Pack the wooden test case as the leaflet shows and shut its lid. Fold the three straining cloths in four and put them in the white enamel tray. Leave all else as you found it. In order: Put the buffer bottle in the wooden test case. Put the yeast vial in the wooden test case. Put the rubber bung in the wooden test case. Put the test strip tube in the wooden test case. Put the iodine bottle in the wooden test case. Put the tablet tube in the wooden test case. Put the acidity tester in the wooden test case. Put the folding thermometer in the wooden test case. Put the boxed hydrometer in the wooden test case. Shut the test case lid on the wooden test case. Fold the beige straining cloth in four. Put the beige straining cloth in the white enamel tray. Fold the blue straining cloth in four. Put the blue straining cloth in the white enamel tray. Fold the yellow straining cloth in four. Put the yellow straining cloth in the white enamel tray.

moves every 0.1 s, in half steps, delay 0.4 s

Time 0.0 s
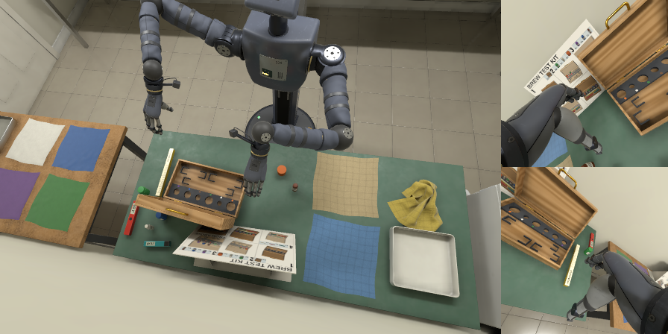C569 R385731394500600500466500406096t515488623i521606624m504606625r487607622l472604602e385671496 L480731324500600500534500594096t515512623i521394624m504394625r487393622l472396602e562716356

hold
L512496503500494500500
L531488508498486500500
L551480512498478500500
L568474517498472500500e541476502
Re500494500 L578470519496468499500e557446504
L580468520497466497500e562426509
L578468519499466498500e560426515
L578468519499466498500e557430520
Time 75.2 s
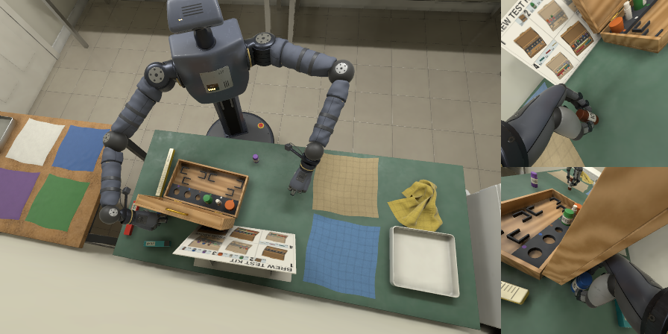C569 R370778299506598520596500472026t515526624i524566626m506566625r490540560l479540555e334728370 L523777328500600500551500586017t515472624i524441625m507439625r490460561l479460555e567701416

R495474495r499501499l500501499 Lr499499498
R483462496
R464460504
R446464509i499492498r500501499 Lt502488497r500498499l500499499
R436472517
R433476523
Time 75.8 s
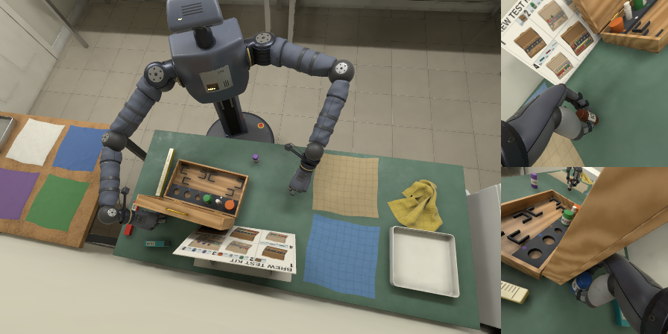C569 R369776298506598520596500472025t515526624i524566626m506566625r490541557l479541552e334726370 L523777328500600500551500586017t515472624i524441626m506439625r490459557l479459552e567700416

R434478525 Li499508497
R441478531502504500500 Lt502487497
R451478541502510500500
R461476550500518500500
R471474559500524500500 Lt502486496
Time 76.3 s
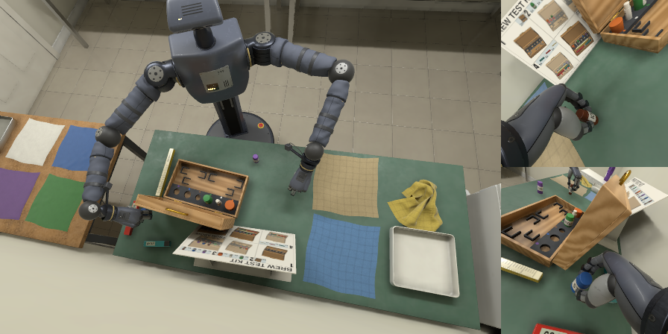C569 R355767302506598520596500472025t515526624i524566626m506566625r490542556l478541551e328721373 L523777328500600500551500586017t515472624i524441626m506439625r490457556l478458551e567700416

R484474564500526500500 Li498508497m500505498
R499478562500528500500
R511482554500528500500
R522486546500528500500
R534492539500530498500
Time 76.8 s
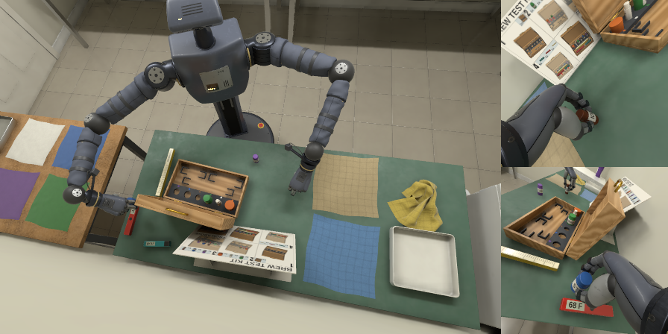C569 R342760314508598519592500460025t515526624i524566626m506566625r490542556l478541551e315716389 L523777328500600500551500586016t515471624i525442625m506439625r490457556l478458550e567700416

R543496533500530498500
R546496530500530500500e494466540
R549498528500530500500e495476538
R549496526500528498500e497476530
R549496526500528498500
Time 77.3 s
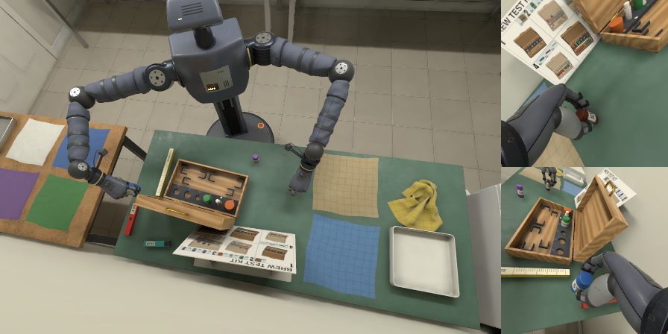C569 R347756328513598516577501437025t515526624i524566626m506566625r490542556l478541551e306700410 L523778329500600500551500586016t515471624i524442625m506439625r490457556l478458550e567700416

R550500523500530500500
R554500515500530500500
R556500506500528500500
R559504494500526500500
R563506485500526500500
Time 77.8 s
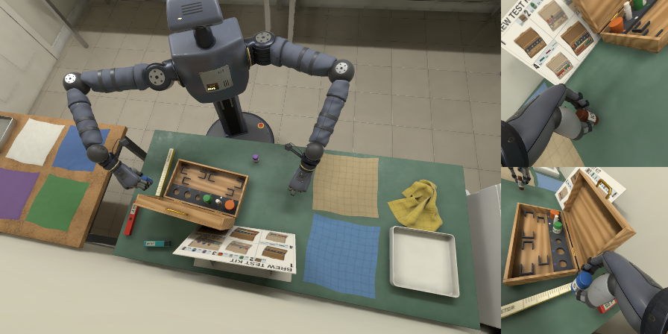C569 R360755336517598512557500418025t515526624i524566626m506566625r490542556l478541551e305692419 L523777328500600500551500586016t515471624i524442625m506439625r490457556l478458550e567700416

R566506475500526500500
R567506469500526500500
R568506467500526500500t503514497i498491498m500494498r500501500
R563512468498524500500
R554524472498520500500
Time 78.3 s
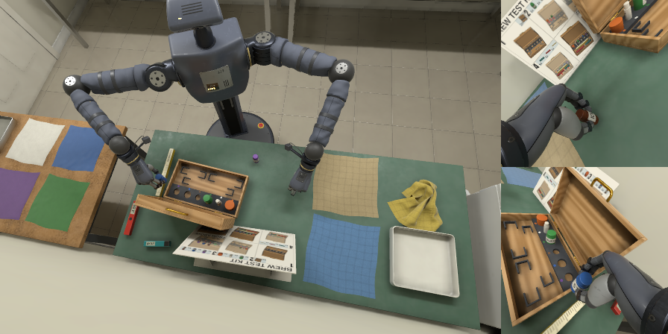C569 R376756336519598507534501406025t515526624i524566626m506566625r490542556l478541551e306695414 L523778329500600500551500586016t515471624i524442625m506439625r490457556l478458550e567700416

R540536479500514500500
R522546487
R510546492500502500500
R505538495
R503526497
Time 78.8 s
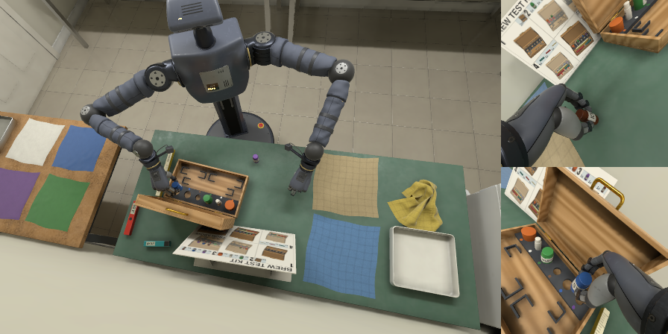C569 R394760327520598503512500401025t516526624i524566626m506566625r490543556l478541551e313717395 L523778328500600500551500586016t515471624i524442625m506439625r490457556l478458550e567700416

hold
hold
hold
hold
hold
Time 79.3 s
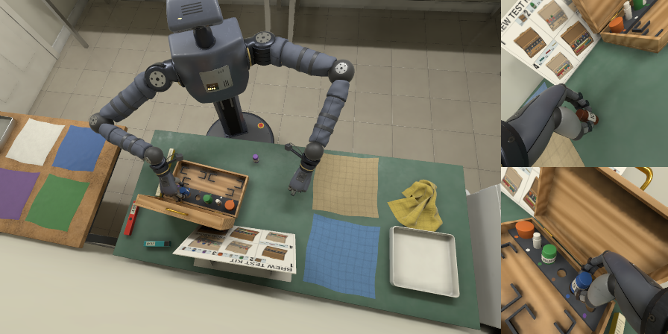C569 R397770325520598502508501400025t516526624i524566626m506566625r490543556l478542551e316725391 L523778328500600500551500586016t515471624i524442625m506439625r490457556l478458550e567700416

R498502500500500498500t501514496i499491497 Li497509497
R496504499501500496500
R496504499499500496500
R498504500499500496500
R498506500
R498506500
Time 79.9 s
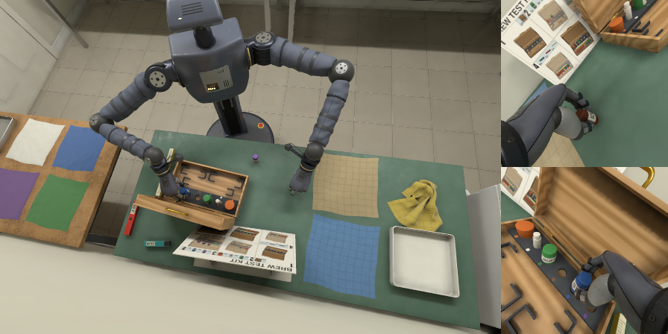C569 R397771325521598502509501400025t516526624i524566626m506566625r490543556l478541551e316725391 L523778328500600500551500586016t515471624i524442625m506439625r490457556l478458550e567700416

R500506500
R500506500
R500506500
R500506500
R500506502
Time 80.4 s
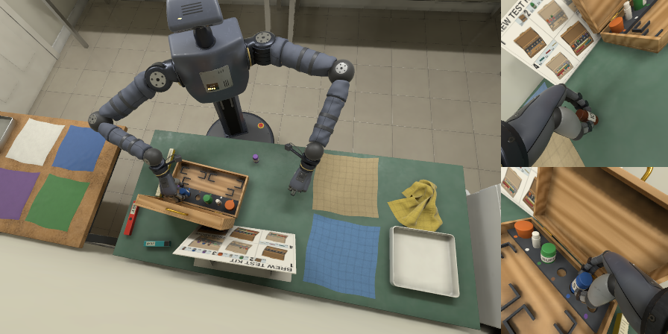C569 R397772324524597502509500400025t516526624i524566625m506566625r490543556l478541551e315724393 L523778328500600500551500586016t515471624i523441626m506439625r490457556l478458550e567700416

R500506502
R500506500
R500506500
R500506500
R500506500
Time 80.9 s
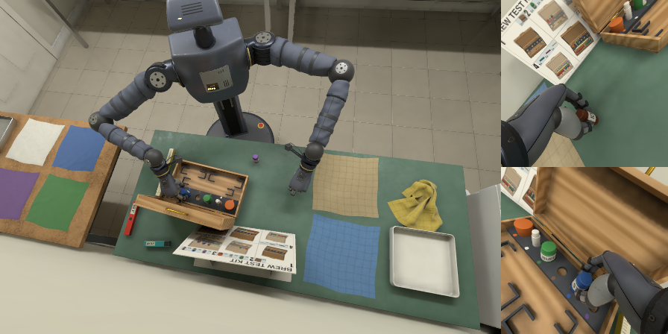C569 R397774324524597502509500400025t516526624i524566625m506566625r490543556l478541551e315725393 L523778328500600500551500586016t515471624i523441626m506439625r490457556l478458550e567700416

hold
hold
hold
Rt500507499i499496499m500497499
Rt500501500i500499500m500499500
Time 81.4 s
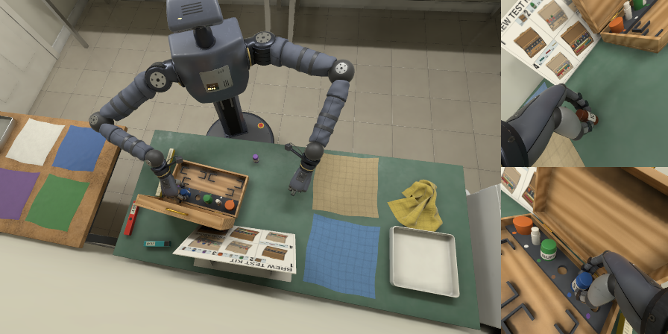C569 R397776324524597502508500400025t516526624i524566625m506566625r490543556l478541551e315725393 L523777328500600500551500586016t515471624i523441626m506439625r490457556l478458550e567700416

Rt500499500i500501500m500502500
Rt500498500i500503500m500503500
Rt500497500i500504500m500504500
Rt500496500i500505500m500505500r500499502l500499501
Rt500498500r500500504l500499504
Rr500499504l500499503
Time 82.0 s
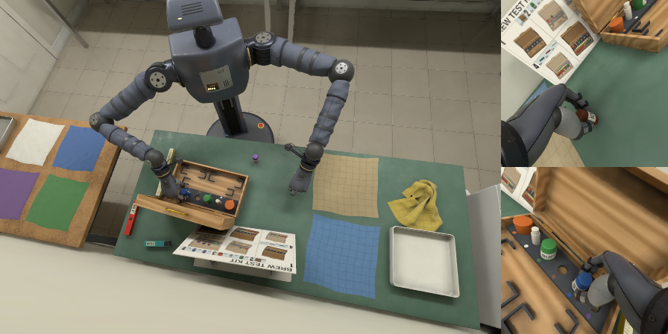C569 R397776324524597502509500400029t515524625i524567626m507567625r490543556l478541551e315725393 L523778328500600500551500586016t515471624i523441626m506439625r490457556l478458550e567700416

Rl501499505
Rr500497504l501499504
Ri499500500r500498504l501499504
Rr500499504l500500502
Rl500500501
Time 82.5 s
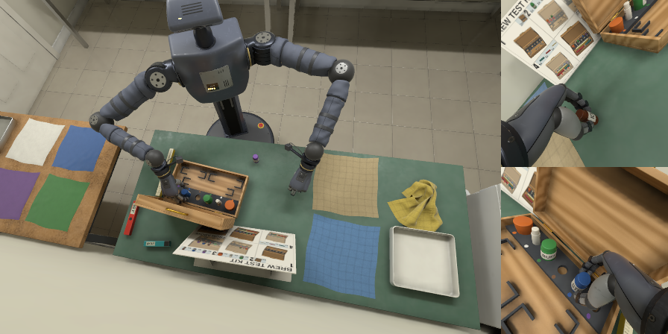C569 R397776324524597502509500400037t515521625i524573626m507572625r490542560l478540555e315725393 L523777328500600500551500586016t515471624i523441626m506439625r490457556l478458550e567700416

hold
hold
Rm500501500
R500490500
R500470500501500502500
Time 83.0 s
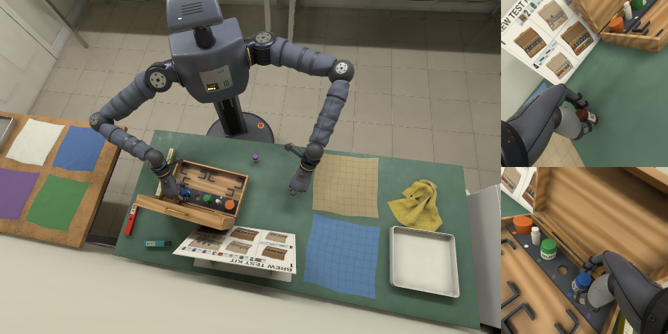C569 R397776324524597502509500400037t515521625i523573626m507572625r490540565l479539559e315725393 L523777328500600500551500586016t515471624i523441626m506439625r490457556l478458550e567700416

R502446500501500506500
R504430501498500508500
R517432506498498510500
R540450512500496510500 Lt501486497m500504499
R562472517500494508500
R575488520500492508500
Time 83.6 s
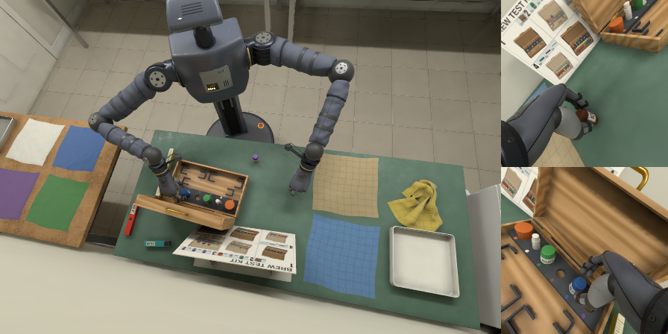C569 R397767324521598502508500400038t515521625i523573626m507573625r490540565l479539559e316724392 L523777328500600500551500586016t515471624i523441626m506439625r490457556l478458550e567700416

R583494524498490510500
R584496527498492510500
R584496527498492508500
R585496525500490508500
R582498526500490510500
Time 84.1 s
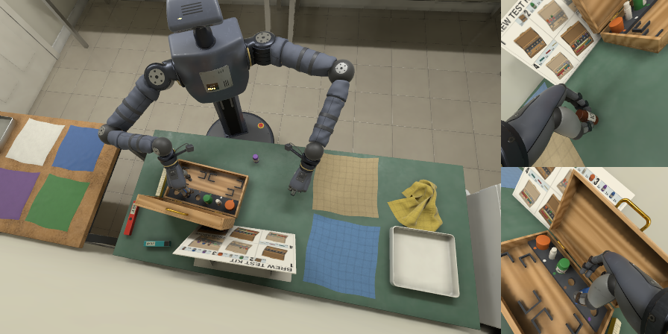C569 R411758329512599502514500401038t515521625i523573626m507573625r490540565l479539559e325729380 L523777328500600500551500586016t514471624i523441626m506438625r490457556l478458550e567700416

R581498530498492510500e590508452
R578500534499492506500e584504461
R577504537499490504500
R574508541500490502500
R572510544500490500500
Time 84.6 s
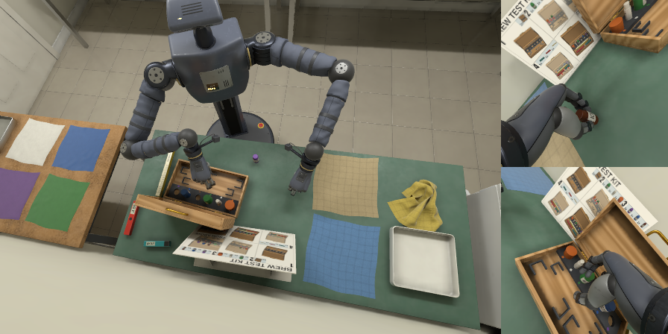C569 R434757336503600501522500403038t515521625i523573626m507573625r490540565l479539559e349737364 L523777328500600500551500586016t514471625i523441626m506438625r490457556l478458550e567700416

R569510548500490500500e565496485
R566512551500490500500e562484484
R566514551500492500500e563478485
R568514552500492498500e567480488
R564512549500490498500e565490495
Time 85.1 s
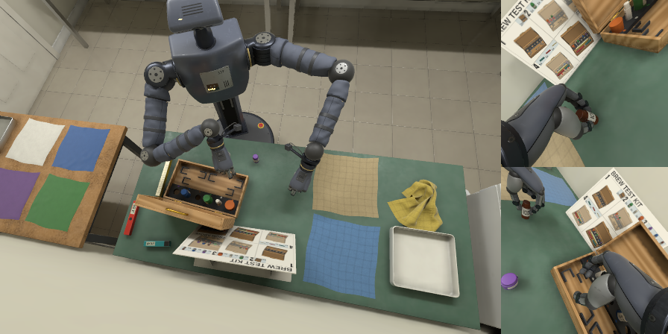C569 R455759347500600500531500405038t515521625i523573626m507573625r490540565l479539559e371740357 L523777328500600500551500586016t514471625i523441626m506438625r490457556l478458550e567700416

R555512544500492500500e559484496
R545510536500494500500e547470493
R535506527500494500500e535466492
R523504516e520474493
R509502506
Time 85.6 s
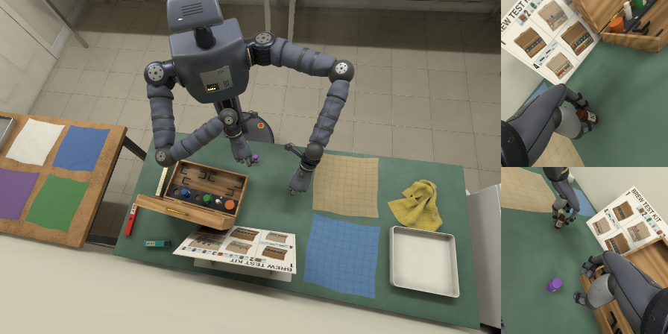C569 R473762361500600500539500408038t515521625i523573626m507573625r490540565l479539559e389735353 L523777328500600500551500586016t514471625i523441626m506438625r490457556l478458550e567700416

hold
hold
R500508500t500496500i500504500m500504500
R502518500t500495500i500505500
R502526500
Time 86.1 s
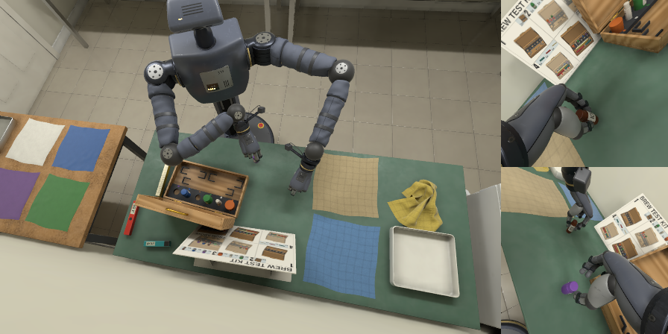C569 R480764366500600500542500409038t515521625i523573626m507573625r490540565l479539559e398729352 L523777328500600500551500586016t514471625i523441626m506438625r490457556l478458550e567700416

R502532500502500499500
R500534500m500501500
R500534500
R500534500
R500534502
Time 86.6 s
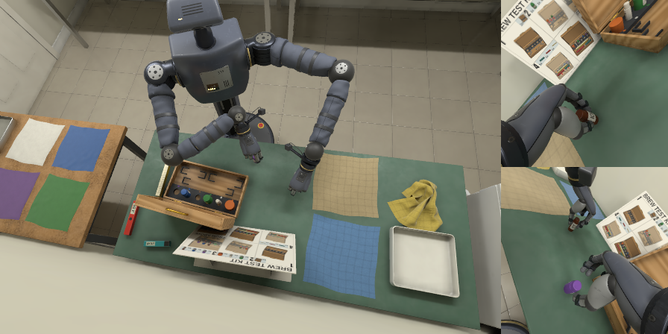C569 R480768366500600500542500409046t515516625i523578626m507577625r490540565l479539559e398731353 L523777328500600500551500586016t514471625i523441626m506438625r490457556l478458550e567700416

R500526502e498506501
R500516500
hold
R500502500
hold
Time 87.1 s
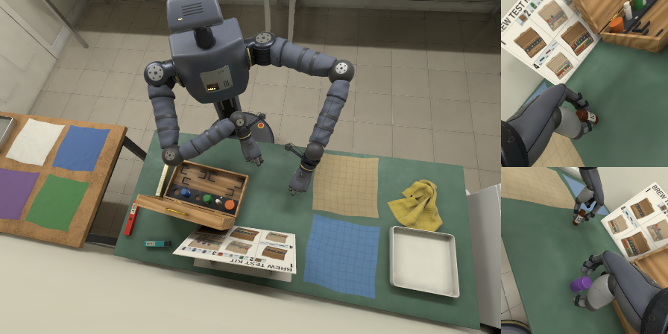C569 R480778367500600501542501409047t515516625i523578626m507578625r490540565l479539559e396736354 L523777328500600500551500586016t514471625i523441626m506438625r490457556l478458550e567700416

hold
Rt500506500i500495500m500495500
hold
Ri500494500m500495500
Rt500505500i500494500m500495500
Rt500504500i500494500m500495500
Rt500505500i500494500m500495500
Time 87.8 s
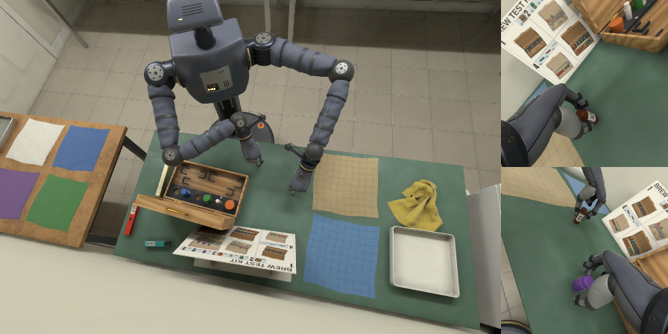C569 R480779367501600501542501409042t515519625i523575626m507575625r490540565l479539559e396736354 L523777328500600500551500586016t514471625i523441626m506438625r490457556l478458550e567701416

Rt500505500i500494500m500495500
Rt500505500i500494500m500495500
Rt500501500i500494500m499500500
Rm500501500
Rt500507498i500497499m500497499
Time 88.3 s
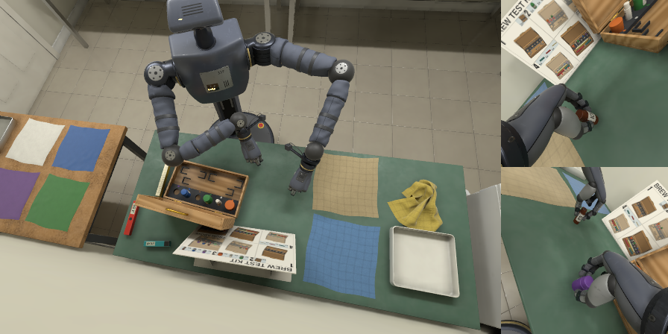C569 R480779367501600501542501409026t515526625i523566626m507567625r490540565l479539559e396736354 L523777328500600500551500586016t514471625i523441626m506438625r490457556l478458550e567701416

Rt501513497i499496498m500494498r500500497l500500498
Rt501509498i499498499m500496499l501500497 Lt503487496m500505498
Rt501509498i499497499m500496499r500500497
Rt501510497i499496498m500495498r500500497l501501498
Ri499495498m500494498r500500497l501500498
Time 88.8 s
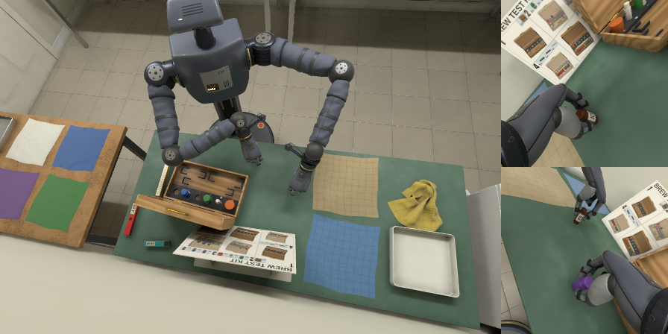C569 R480779367501600501542501409022t515527625i524561626m506566625r490540565l479539559e396736354 L523777328500600500551500586016t514471625i523441626m506438625r490457556l478458550e567701416

Rr500500497l500500498
Rt500510498r500500497l500500498
Rl500500498
R500490500
R500472500r500501499l500501498
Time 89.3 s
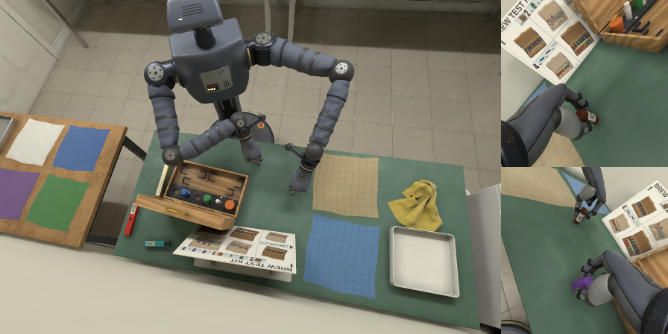C569 R480779367501600501542501409021t516528624i523562625m507566625r490540560l479540555e396736354 L523777328500600500551500586016t515471624i523441626m506439625r490457556l478458550e567701416

R500452500498500500500
R500436500498500501500
R492434498r499501499l500501499e505464489
R482442491e488446483
R465458481500502500500e467446482
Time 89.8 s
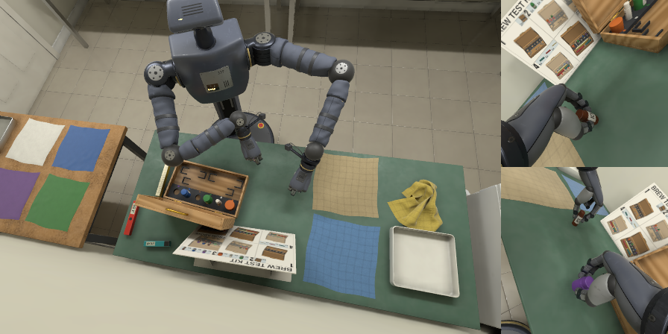C569 R480775366501600501542500409021t516528624i523562625m507566625r491540558l479540552e396735354 L523777328500600500551500586016t515471624i523441626m506439625r490457556l478458550e567701416

R449476471500506500500r500502499e448468487
R438488466500508500500e435488494
R435492463500506500500e426492498
R433494463500506500500e419490501
R433494463500508500500e422496508
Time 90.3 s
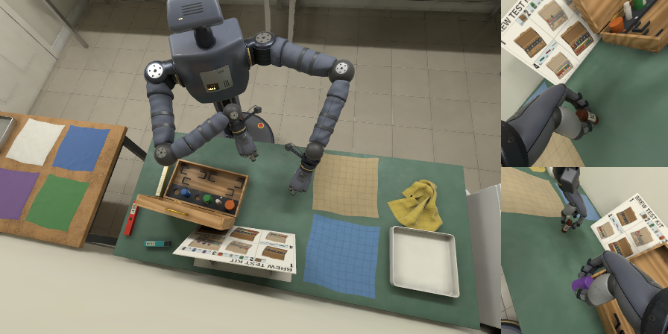C569 R475760364500600500541500409021t516528624i523562625m507566625r490541556l478541551e394723350 L523778329500600500551500586016t515471624i523441626m506439625r490457556l478458550e567700416

R432494465500508502500e423492510
R432496465500506502500 Lt501487496i499510496
R433496463500506500500
R433494463500506500500
R432494465500508500500
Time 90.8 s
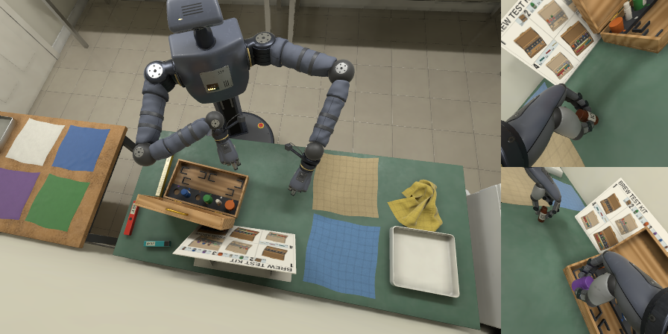C569 R456758353500600500534499406021t516528624i523562625m507566625r490543556l478541551e374721350 L523777328500600500551500586016t515471624i523441626m506439625r490457556l478458550e567700416

R431496469500508500500
R431498473500506500500
R428498474500508500500
R428500476500508500500
R427500478500508500500
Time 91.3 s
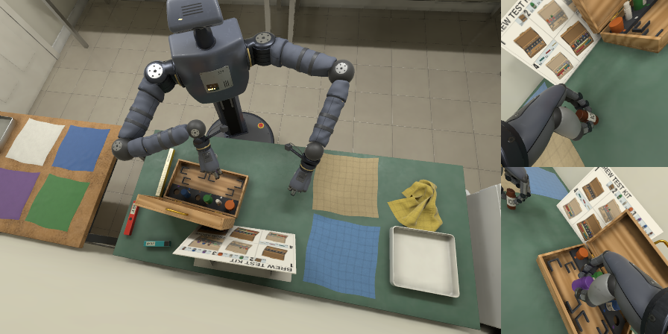C569 R437757344500600499528499404021t516528624i523562625m507566625r490543556l478541551e352719356 L523778328500600500551500586016t514472624i524442625m506439625r490457556l478458550e567701416

R426500482500508502500
R425502486500508502500
R425502486500510500500
R426500484500510500500
R426502484500508500500
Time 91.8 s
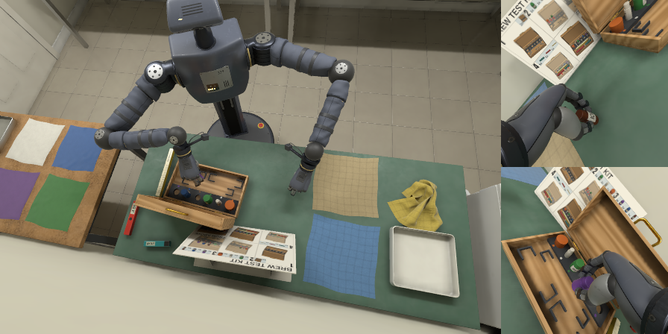C569 R417757337500600499521499402021t516528624i523562625m507566625r490543556l478541551e333717368 L523778328500600500551500586016t514472624i524442625m506439625r490457556l478458550e567701416

R426504484500508500500
R433512486500508500500
R448526487500506500500 Lt503486496
R466538488500504500500
R484548490
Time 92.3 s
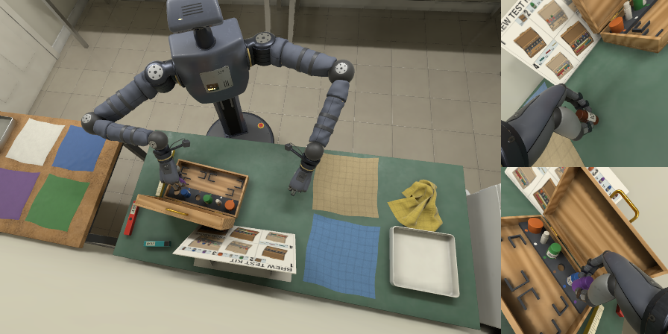C569 R396757333500600499513499401021t516528624i523562625m507566625r490543556l478541551e318713384 L523778328500600500551500586016t514472624i524442625m506439625r490457556l478458550e567701416

R494548492
R497540495
R499524498
hold
hold
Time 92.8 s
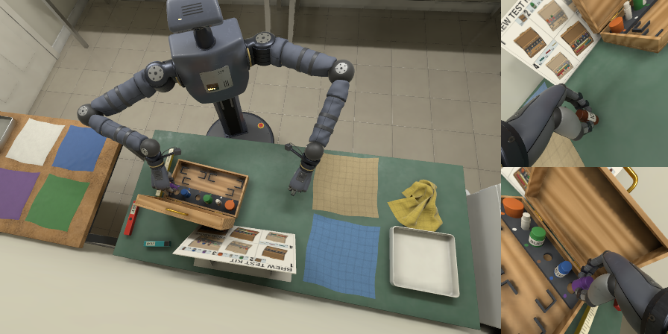C569 R386767329500600500509500400021t516528624i523562625m507566625r490543556l478541551e312711393 L523778328500600500551500586016t515472624i524442625m506439625r490457556l478458550e567701416

R502500500i500496499
hold
R500500500
hold
R500500500
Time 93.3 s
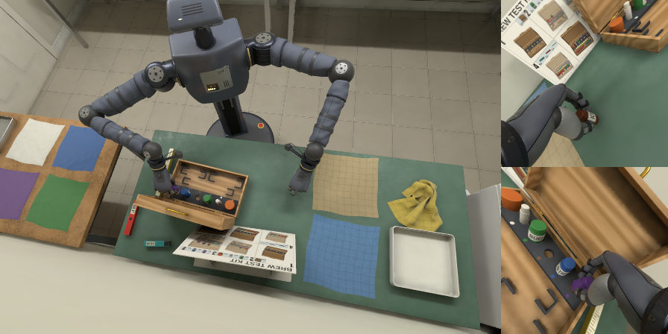C569 R386771329500600499509499400021t516528624i523562625m507566625r490543556l478541551e313713393 L523778328500600500551500586016t515472624i524442625m506439625r490457556l478458550e567700416

R500502500
R500504500500500502500
R498506501
R498506501
R500506500
R500506500
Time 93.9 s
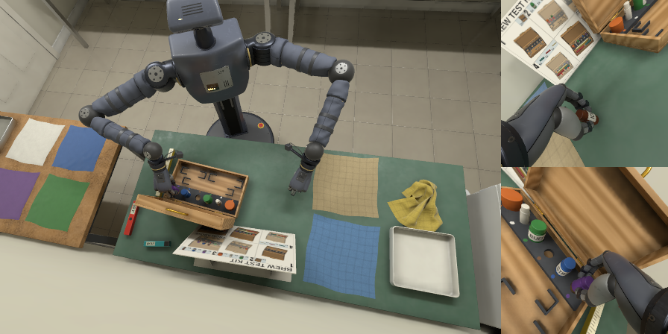C569 R386772329500600499509499400020t516528624i524561625m507566625r490543556l478541551e313713393 L523778328500600500551500586016t515472624i524442625m506439625r490457556l478458550e567700416

R500506500
R500506500
R500506500
R500506500
R500504500
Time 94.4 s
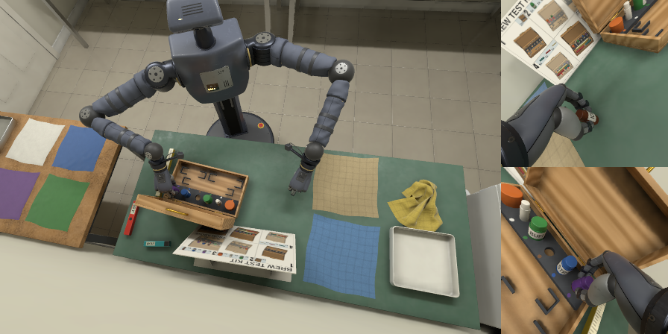C569 R385774329499600499509499400020t516528624i524561625m507566625r490543556l478541551e313713393 L523778328500600500551500586016t515472624i524442625m506439625r490457556l478458550e567701416

R500504500
R500506500m499493497
R500506500
R500506500
hold
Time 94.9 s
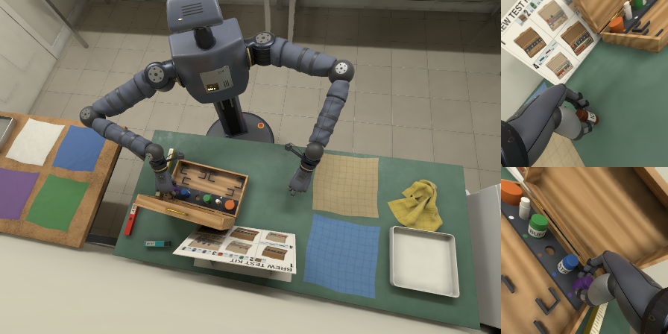C569 R385775329499600499509499400020t516528624i524561625m507566625r490543556l478541551e313714392 L523778328500600500551500586016t515472624i524442625m506439625r490457556l478458550e567701416

hold
hold
Rt500505499i500498500m500497499
R500500500t500501500i500500501m500499500
Rt500499500i500502500m500501500
Rt500497500i500503500m500503500
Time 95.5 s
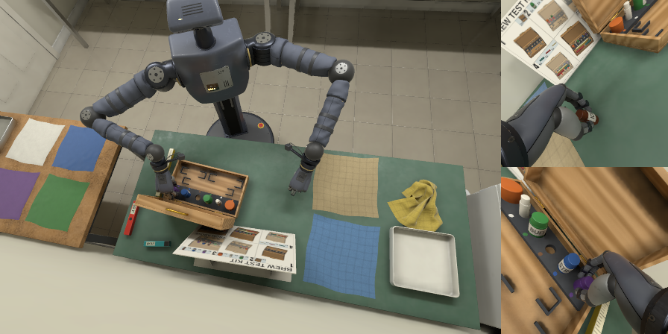C569 R385777329499600499509499400020t516528624i524561625m506565625r490543556l478541551e313714392 L523778328500600500551500586016t515472624i524442625m506439625r490457556l478458550e567700416

Rt500496500i500504500m500504500
Rt500495500i500508500m500506500r500499502l500499501
Rt500497500m500502500r500497503l501498505
Rm500501500r500498506l500499504
Rr500499504l500499503
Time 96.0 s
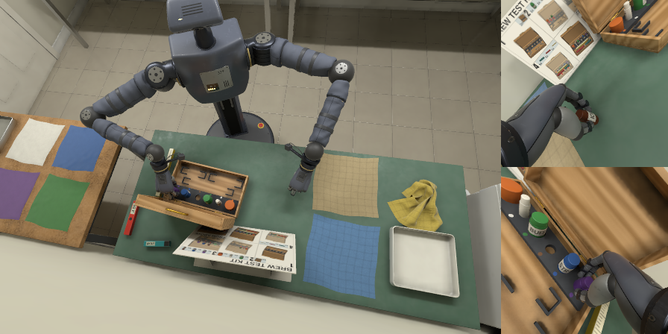C569 R385777329499600499509499400025t516526625i524564626m506568625r490543556l478541551e313714392 L523778328500600500551500586016t515472624i524442625m506439625r490457556l478458550e567700416

Rl500499504
Rr500500502l501499504
Rr500500502
Rr500500502
Rr500500502l500500501
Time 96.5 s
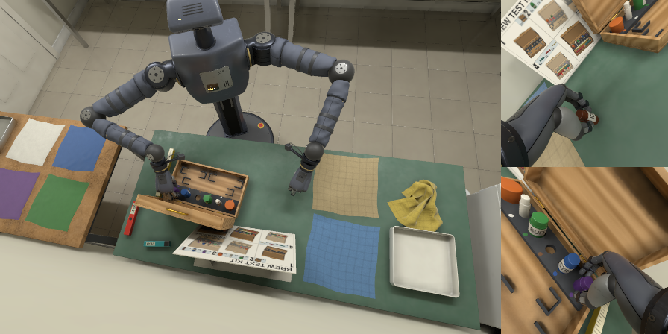C569 R385777329499600499509499400034t515522625i524571626m506571625r490540561l478539555e313714392 L523778328500600500551500586016t515472624i524442625m506439625r490457556l478458550e567701416

Rr500500502
R500496502r500500502 L500490500
R500488502 L500472500
R500476500502498500500 L500452500
R500468500 L500436502
R500464500500498500500 L494432501
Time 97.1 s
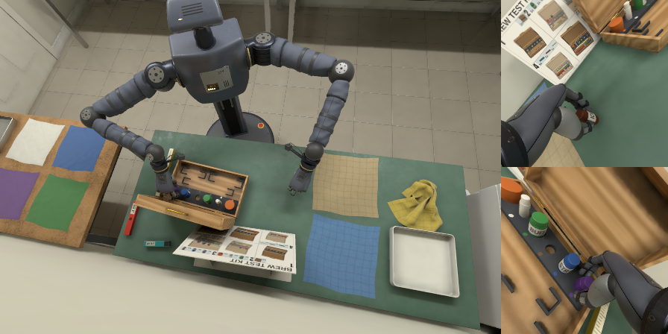C569 R385777329499600499509499400035t515522625i524571626m506571625r490540565l478539560e313714392 L523777329500600500551500586016t515472624i524442625m506439625r490457556l478458550e567700416

R502464500500498500500 L486436499
R500464500500498500500 L473450500e493472494
R498466501500498500500 L456466502e487472485
R493468502 L440480500500504498500e483478477
R489472503500498498500 L430490499e479482470
